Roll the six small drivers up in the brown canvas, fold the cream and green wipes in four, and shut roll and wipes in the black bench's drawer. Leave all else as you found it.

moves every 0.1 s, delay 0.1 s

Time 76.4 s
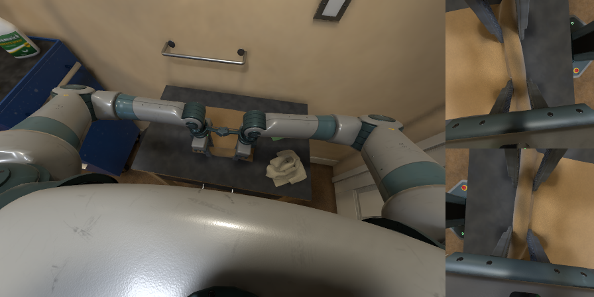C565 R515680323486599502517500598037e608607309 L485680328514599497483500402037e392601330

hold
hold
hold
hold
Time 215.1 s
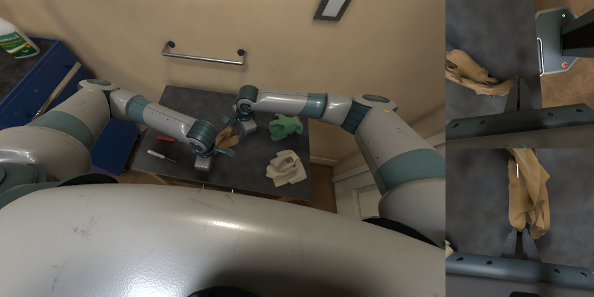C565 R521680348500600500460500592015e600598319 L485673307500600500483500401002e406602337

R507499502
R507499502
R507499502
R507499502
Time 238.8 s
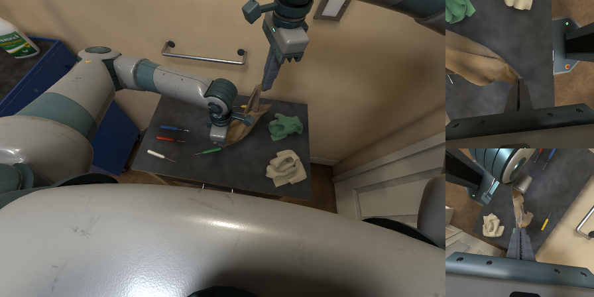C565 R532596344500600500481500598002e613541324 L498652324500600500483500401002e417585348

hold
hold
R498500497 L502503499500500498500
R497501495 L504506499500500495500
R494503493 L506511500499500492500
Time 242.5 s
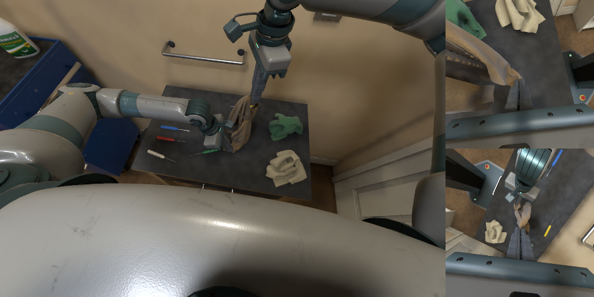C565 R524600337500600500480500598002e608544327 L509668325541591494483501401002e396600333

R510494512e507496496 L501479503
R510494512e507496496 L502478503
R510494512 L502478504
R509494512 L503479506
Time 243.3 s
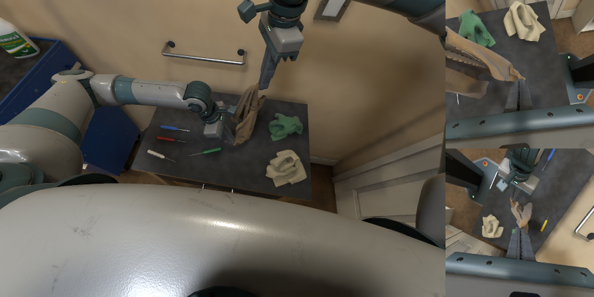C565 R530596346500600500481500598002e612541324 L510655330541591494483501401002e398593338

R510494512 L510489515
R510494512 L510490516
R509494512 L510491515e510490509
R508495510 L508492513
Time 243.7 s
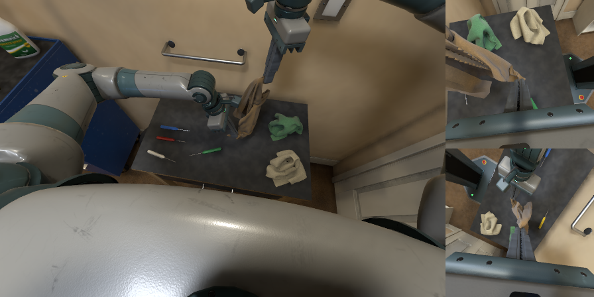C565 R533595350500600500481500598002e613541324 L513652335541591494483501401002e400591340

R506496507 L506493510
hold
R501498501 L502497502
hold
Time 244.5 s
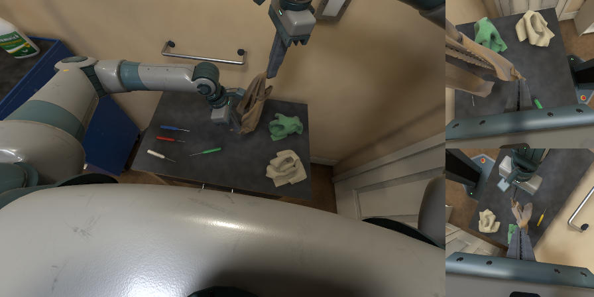C565 R536593353500600500481500598002e614541323 L516650339541591494483501401002e403588342

hold
hold
hold
hold
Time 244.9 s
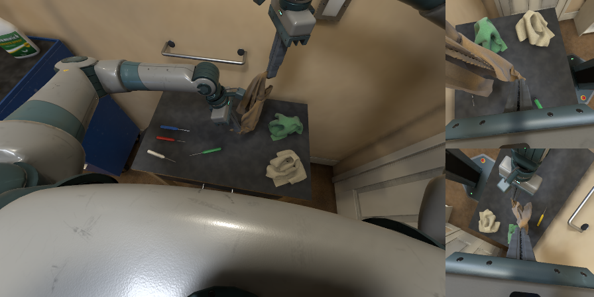C565 R535593353500600500481500598002e614541323 L516650339541591494483501401002e403588342

hold
hold
hold
hold
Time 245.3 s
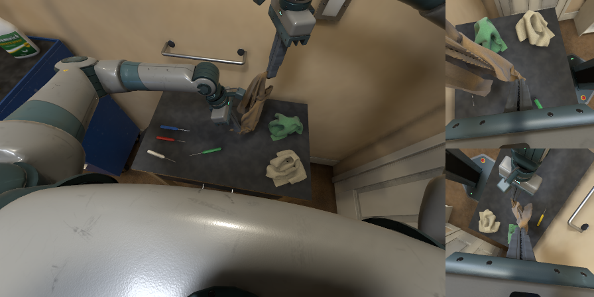C565 R535594353500600500481500598002e614541323 L516650339541591494483501401002e403588342

hold
hold
hold
hold
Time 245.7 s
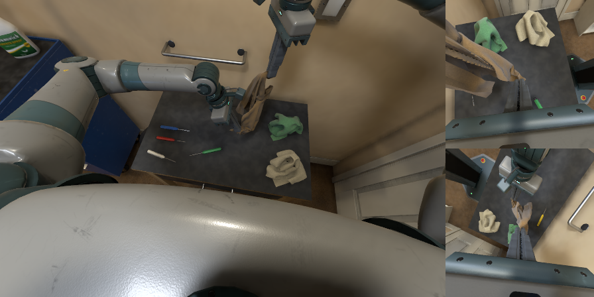C565 R535594353500600500481500598002e614541323 L516650339541591494483501401002e403588342

hold
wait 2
R501505499500500501500 L495496499
R502512499500500502500 L489493500500500502500
R504521498499501504500 L482488500501500504500
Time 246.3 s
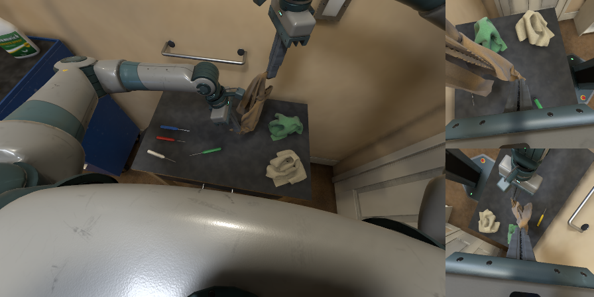C565 R536594353499600500481500598002e614541323 L515649339541591494483501401002e403588342

R504527498499501505500 L478485501501500505500
R505531498499501506500 L476483500501500506500
R505532498499501506500 L474482501500500506500
R505532498499501506500 L473482501500500506500
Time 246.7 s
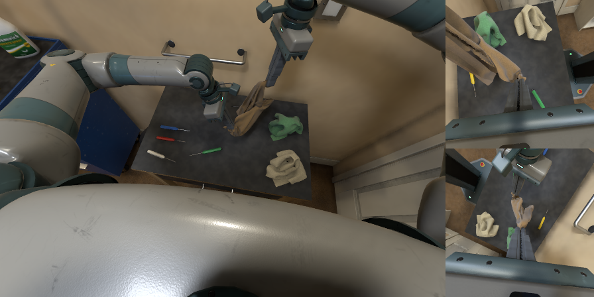C565 R537604353494600499482500598002e618548321 L507645339536593495483501401002e399583342

R505533498500501506500 L473482501501500506500
R505533498500501506500 L473482501501500507500
R504533498499501507500e513525488 L474482501501500507500
R503533498499501507500e512524488 L474482501501500507500
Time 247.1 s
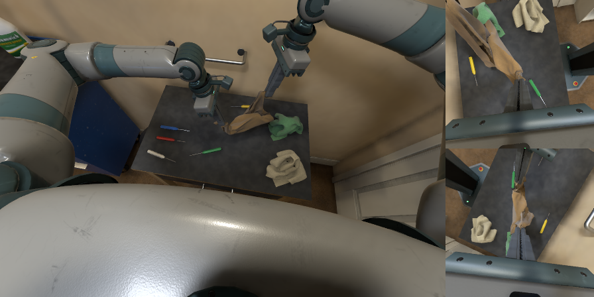C565 R539615353487599498483500598002e623557318 L498639340529596496483501401002e394577342

R501533499499501507500e510523489 L474482501501500506500
R498533499500501507500 L474480501501500507500
R495532500500502507500 L476478501500500507500
R492532500499502507500 L484475500501500508500
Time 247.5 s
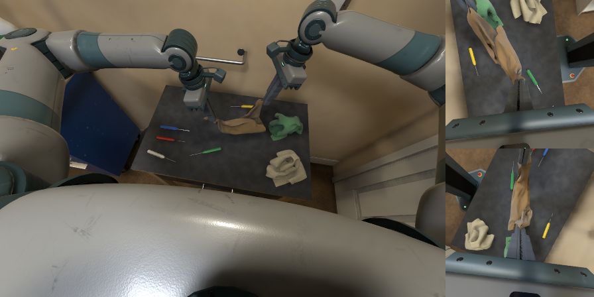C565 R538628353477597496484500599002e627567313 L488631341521598497483501401002e389569341

R490531501499502507500 L493473500501500508500
R489531501499501507500 L503473500501500509500
R488531501500502507500 L511474500501500508500
R487531501500502507500 L516475500501500508500
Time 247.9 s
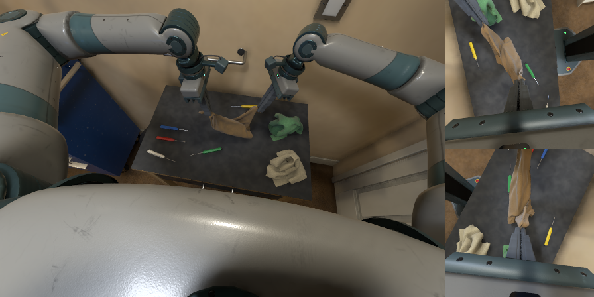C565 R535639354470595495486500599002e627575311 L488623341512599498483500401002e395561345

R486531500500502507500 L517476499501500507500
R486530501499502507500 L518476499501500507500
R487529501499502507500 L517476500501500506500
R489524501500501506500 L515480499501500505500
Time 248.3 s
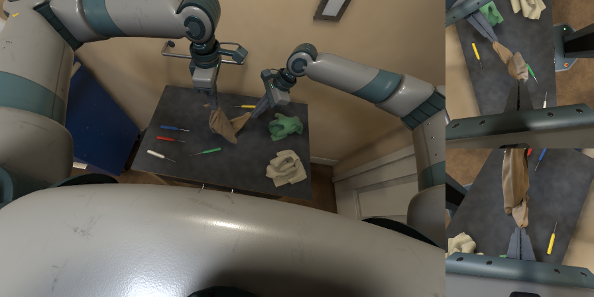C565 R531648354463593495488500599002e626582309 L493616341505600499483500401002e404556350

R491518500500501505500 L511484499501500504500
R494510500
L503495499
hold
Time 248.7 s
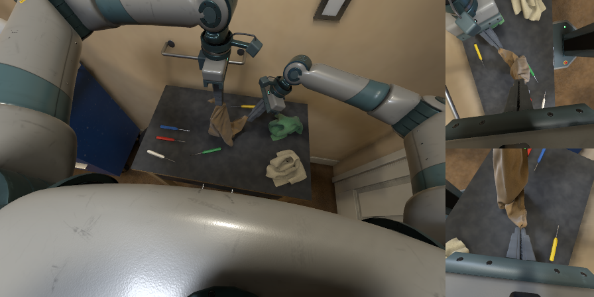C565 R528655355458591495489500599002e625588307 L497611342500600500483500401002e413551353

L500500499
L499506499e499501500
Re499499501 L499510499
L499494499
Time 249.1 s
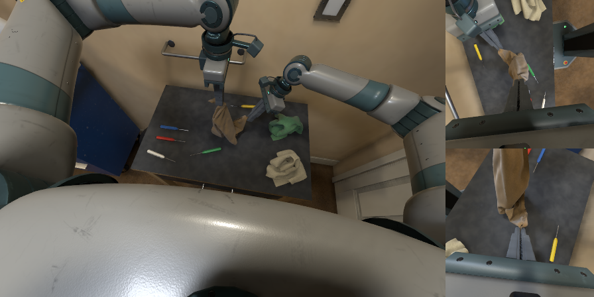C565 R528654355458591495489500599002e625588307 L497612342500600500483500401002e413551353

R500499499 L500477499
L500489499
L500511499
L499506499
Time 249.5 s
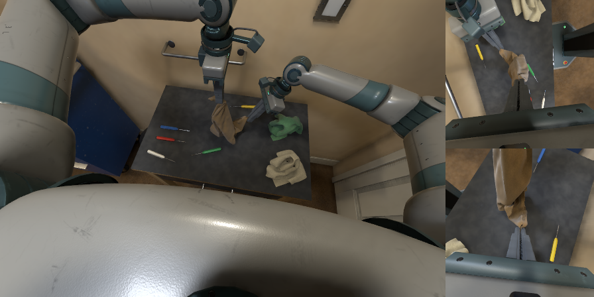C565 R528655355458591495489500599002e625588308 L497611342500600500483500401002e413550353

L499487499
L500492499
L500511498
L500505498
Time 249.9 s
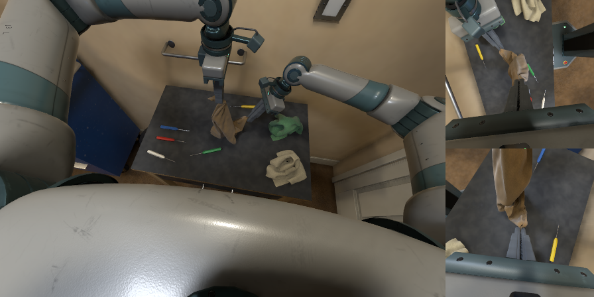C565 R528655355458591495489500599002e625588308 L497611342500600500483500401002e413550353

L499485499
L499481499
L499493499
L500503498
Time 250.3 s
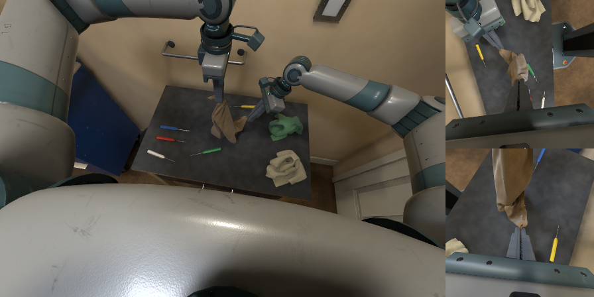C565 R528655355458591495489500599002e625588307 L497608342500600500483500401002e413548352

hold
L500501499
hold
hold
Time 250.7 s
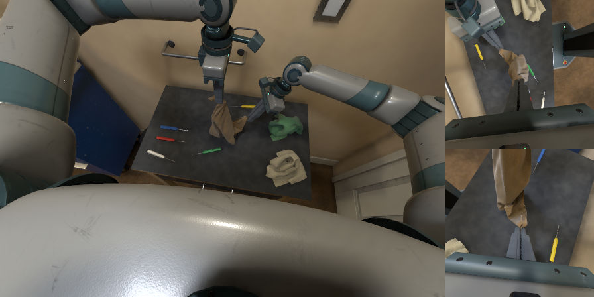C565 R528655355458591495489500599002e625588307 L497609341500600500483500401002e413549352

hold
hold
R499499499
hold
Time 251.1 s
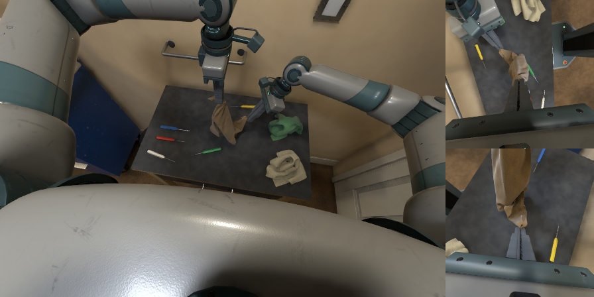C565 R528655355458591495489500599002e625588307 L497609342500600500483500401002e413549353

hold
hold
hold
hold
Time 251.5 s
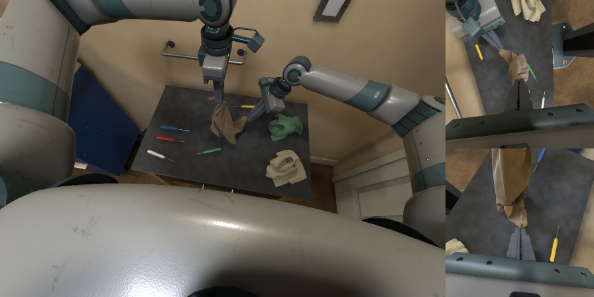C565 R528655355458591495489500599002e625588307 L497609342500600500483500401002e413549353

hold
hold
hold
hold
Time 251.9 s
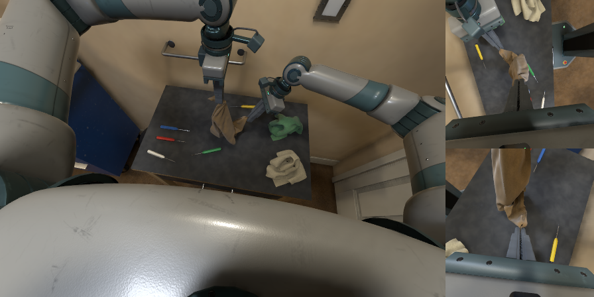C565 R528655355458591495489500599002e625588307 L497609342500600500483500401002e413549353

hold
hold
hold
hold
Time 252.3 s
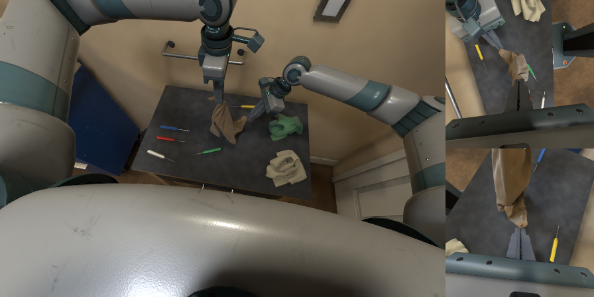C565 R528655355458591495489500599002e625588307 L497609342500600500483500401002e413549353

hold
hold
hold
hold
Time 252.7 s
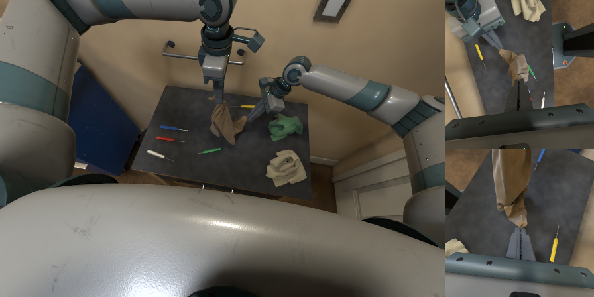C565 R528655355458591495489500599002e625588307 L497609342500600500483500401002e413549353

hold
hold
hold
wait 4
R501500499500501499490 L497505503500500500490
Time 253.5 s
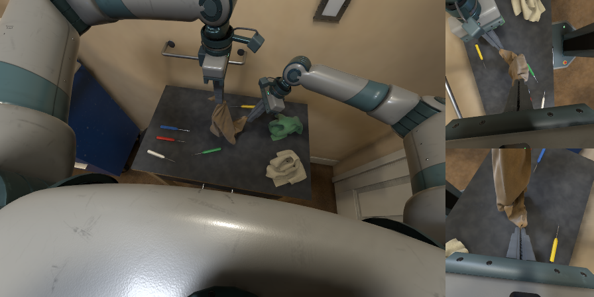C565 R528655355458591495489500599002e625588307 L497609342500600500483500401002e413549353

R503502499500502499500 L494512508
R506504499500503498500 L490522513
R507505499500504498500 L488528517
R509506499500504497500 L486532519
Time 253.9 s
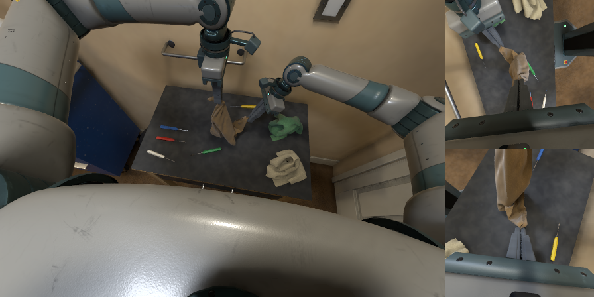C565 R529656355459591496491500600002e625588307 L495614345500600500483500401002e410553352

R509507499500504497500 L486533520
R510507499500504497500 L485533520
R510507499500505497500 L484533519501500499500
R510506499500505497500 L483534517500499498500
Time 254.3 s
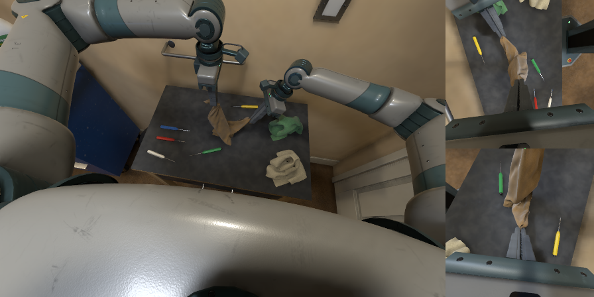C565 R532658355462592498496501600002e627588306 L490625352500600499483499401002e404560349

R509506499500505497500 L482534516500499497500
R509506499500504496500 L480534514500499496500
R509506499500504496500 L479534512500500495500
R509506499500504497500 L479534511500500495500
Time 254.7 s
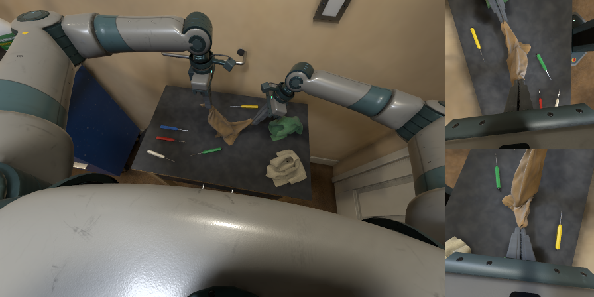C565 R535661355465594500501501600002e627589305 L485636357503600499484499401002e399566346

R510506499501505497500 L479534510500500495500
R510507499501505497500 L479533509500499494500e475515483
R510507499500505497500 L479533509500499494500
R510506499500504497500 L478533509499499494500
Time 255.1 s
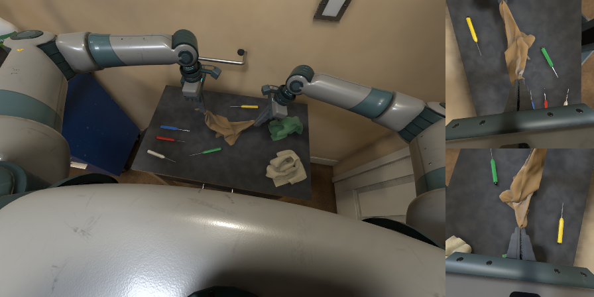C565 R539663355469595502507500600002e629589303 L477649361510599498484500401002e387573339

R510506499500504497500 L478534509499500494500
R510506499500504497500 L478533510500500494500
R510506499500505497500 L479532509500499495500
R508505499500504497500 L483527508500499496500
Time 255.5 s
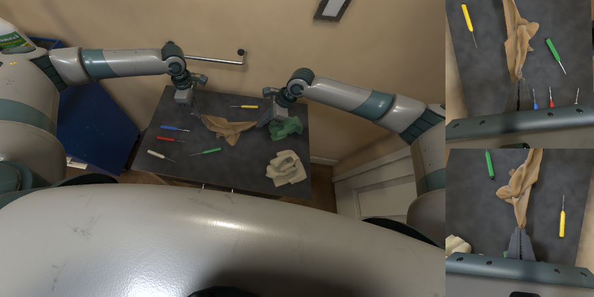C565 R542666355472596503512500599002e629590302 L470660364517599497484500401002e381578333

R506504499500503498500 L487520506500499497500
R504502499 L492512503500500498500
hold
hold
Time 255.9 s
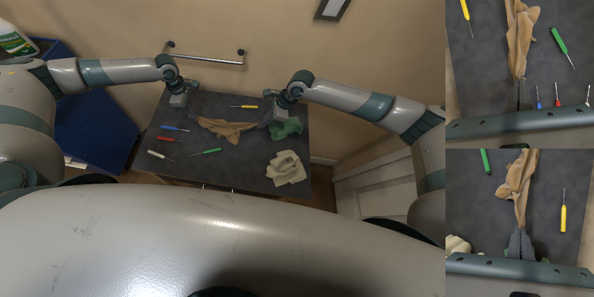C565 R544667355474597504515500599002e630590302 L466667367520598497485500401002e379581331

hold
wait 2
L499499499
L497499500
L495499500
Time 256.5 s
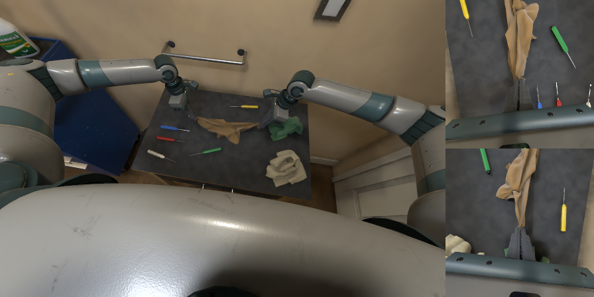C565 R544667355474597504515500599002e630590302 L465668367520598497485500401002e378581330

L494499500
L493499500
L493499500
L493499500
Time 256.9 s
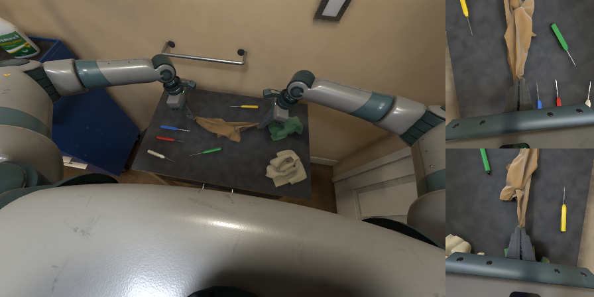C565 R544667355474597504515500599002e630590302 L463668367521598497485500401002e377581329

L493499500
L493498500
L493498500
L493499500
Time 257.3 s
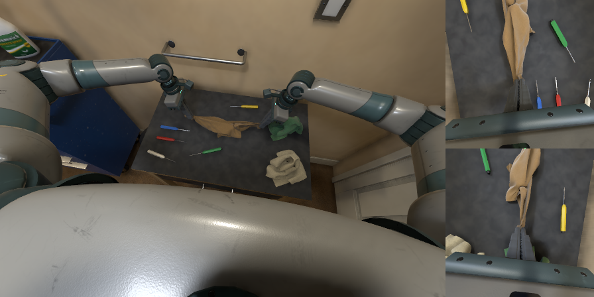C565 R544667355474597504515500599002e630590302 L460667367521598497485500401002e375580328

L493499501
L493499501
L492499500
L492499500
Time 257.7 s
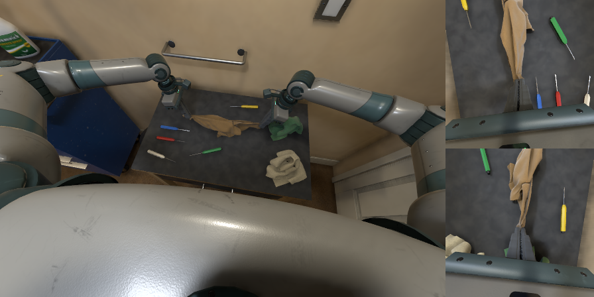C565 R544667355474597504515500599002e630590302 L458667368521598497485500401002e374580327

L492499500
L492499500
L492499500
L492499501
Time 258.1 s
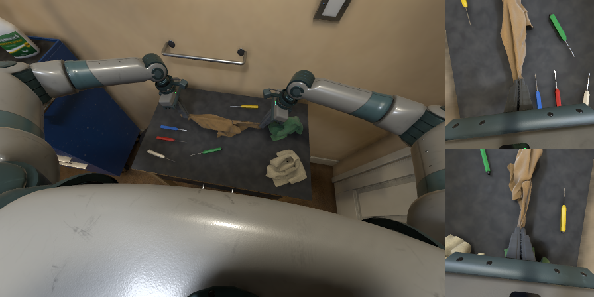C565 R544667355474596504515500599002e630590302 L456668368521598497485500401002e372579326

L492499501
L492499501
L491499500
L491499500
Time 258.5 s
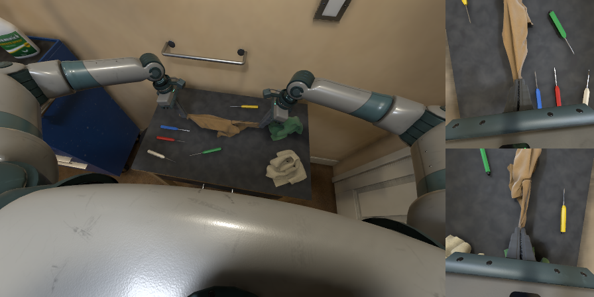C565 R544667355474596504515500599002e630590302 L454667369521598497485500401002e371579325

L490499500
L490499501
L490500501
L490500501
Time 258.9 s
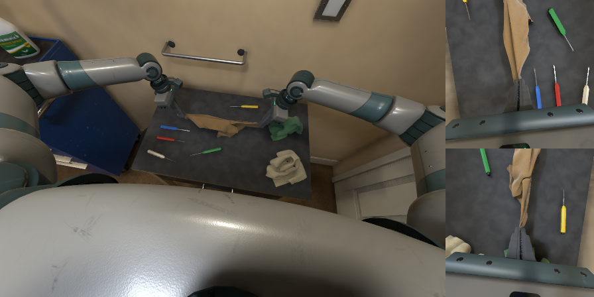C565 R543667355473596504515500599002e630590302 L451667369522598497485500401002e369578324

L490500501
L489499501
L488499501
L488500501
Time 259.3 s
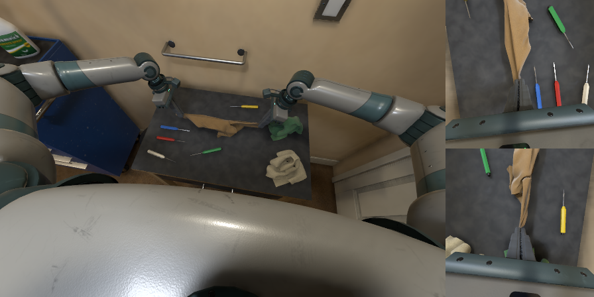C565 R543667355473596504515500599002e630590302 L450667369522597496485500401002e369578323

L487500500
L488500500
L488500501e498495500
L490500501
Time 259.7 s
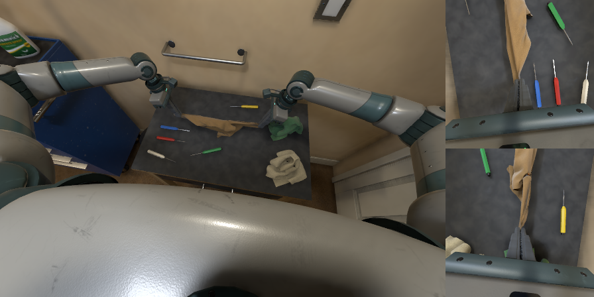C565 R543667355473596504515500599002e630590302 L447667369522597497485500401002e367578322

hold
L493499500
hold
hold
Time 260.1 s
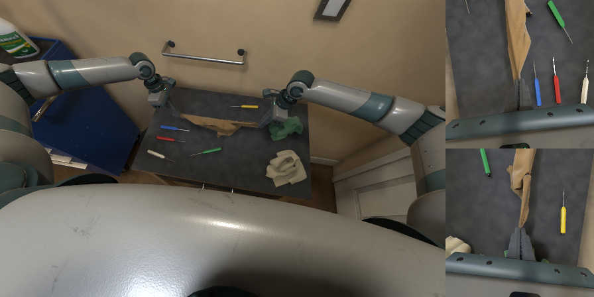C565 R543667355473596504515500599002e630590302 L446667370522597496485500401002e367577321

hold
hold
hold
hold
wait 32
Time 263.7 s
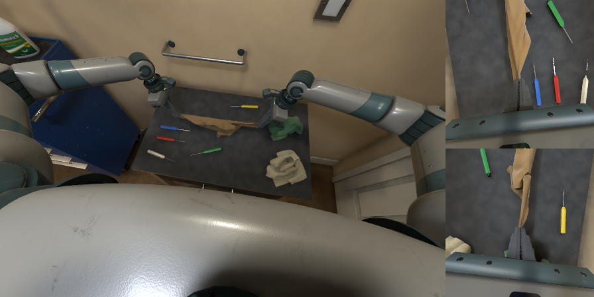C565 R543667355473596504515500599002e630590302 L446667370522597496485500401002e367576321

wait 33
L493499500
L492499501
L490499501
L489500501
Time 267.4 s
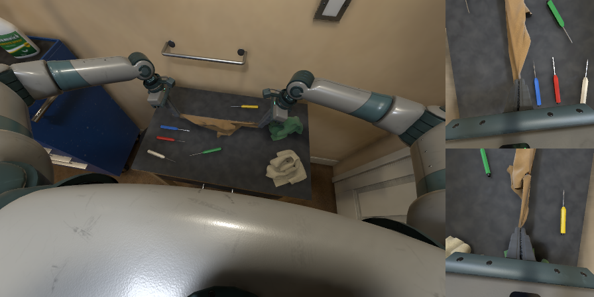C565 R543667355473596504515500599002e630590302 L445667370522597496485500401002e366576321

L489500501
L488500501
L488499501
L488499501
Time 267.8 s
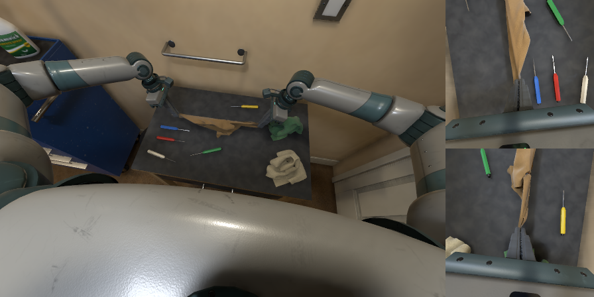C565 R543667355472596504515500599002e630590302 L443667370523597496485500401002e365576320

L488499501
L487500501
L489499501
L489500501
